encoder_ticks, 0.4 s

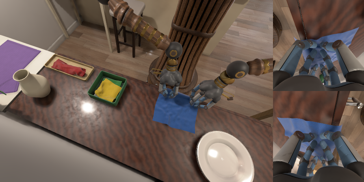R joints 37 81 -118 116 45 -57 -40, 625 -38 24, 35 22 -91, -71 70 -11, 20, tips 0 -20 179, 20 0 179, 0 20 178, -19 0 179. L joints 49 84 -120 118 50 -49 -53, 624 126 24, 31 -25 -91, 74 67 6, 20, tips 0 20 179, 20 0 178, 0 -20 179, -20 0 179. Torso joints 353. Base. Camera 1036 -112 745, -44 -15 -88, -35 93 2
2469,2974,702,3370,2559,1405,1588,20,0,-20,179,20,0,179,0,20,178,-19,0,179,2600,3000,678,3388,2618,1494,1447,20,0,20,179,20,0,178,0,-20,179,-20,0,179,353,0,0,2048

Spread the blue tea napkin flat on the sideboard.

2471,2970,698,3377,2553,1400,1595,20,0,-20,179,29,1,183,0,20,179,-20,0,178,2606,2994,676,3397,2605,1486,1459,21,0,20,179,28,-2,183,0,-20,179,-20,0,179,353,0,0,2048
